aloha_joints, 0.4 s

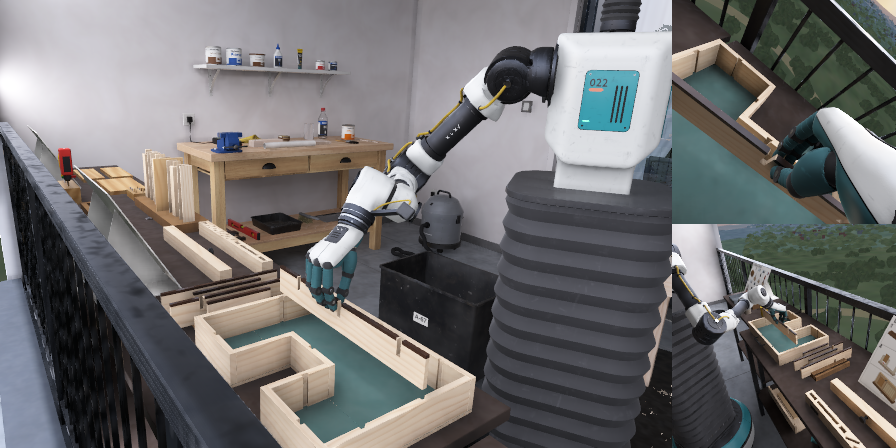R joints -18 43 118 16 -62 47, 389 -401 131, 6 5 -100, 93 -36 4, 3, tips 15 38 125, 21 57 126, 4 55 125, -12 53 122, -27 52 109. Torso joints 448. Base. Camera 1127 -64 509, -87 -40 -28, -43 90 3
[-0.309, 0.752, 2.060, 0.278, -1.080, 0.812, 0.03, 0.015, 0.038, 0.125, 0.021, 0.057, 0.126, 0.004, 0.055, 0.125, -0.012, 0.053, 0.122, -0.027, 0.052, 0.109, 0.448, 0.000, 0.000, 0.000]

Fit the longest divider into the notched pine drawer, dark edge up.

[-0.303, 0.725, 2.040, 0.267, -1.070, 0.790, 0.00, 0.013, 0.053, 0.119, 0.020, 0.047, 0.122, 0.005, 0.053, 0.124, -0.012, 0.052, 0.121, -0.027, 0.051, 0.109, 0.448, 0.000, 0.000, 0.000]
